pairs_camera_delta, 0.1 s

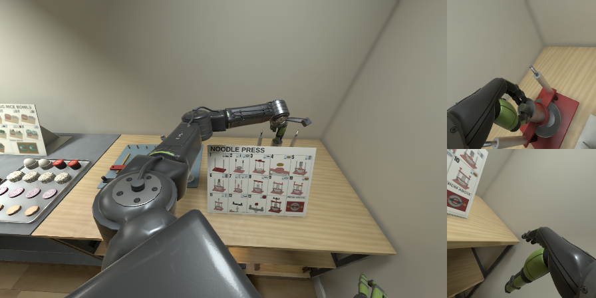R 355 406 411, 46 35 82, 64 -77 -3, 96, tips 15 -12 123, 21 106 124, 4 106 125, -13 107 122, -28 104 102. L 268 -50 732, 2 74 68, -50 60 -63, 23, tips 14 -27 124, 24 -65 125, 6 -65 125, -10 -42 57, -22 -41 51. Base. Head 51 43. Camera 649, 0 -74 -68

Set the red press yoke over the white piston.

R: position x=+0 y=+0 z=+0 thumb thumb_x=+0 thumb_y=+0 thumb_z=+0 index index_x=+0 index_y=+0 index_z=+0 ring ring_x=+0 ring_y=+0 ring_z=+0 | L: position x=+0 y=+0 z=+0 grip=+5 thumb thumb_x=+1 thumb_y=+2 thumb_z=+0 index index_x=+0 index_y=-4 index_z=+0 middle middle_x=+0 middle_y=-3 middle_z=+0 ring ring_x=+0 ring_y=+2 ring_z=+4 little little_x=+1 little_y=+1 little_z=+3 | base forward=+0 left=+0 turn_left=+0.0 | head pan=-0.2 tilt=-0.1
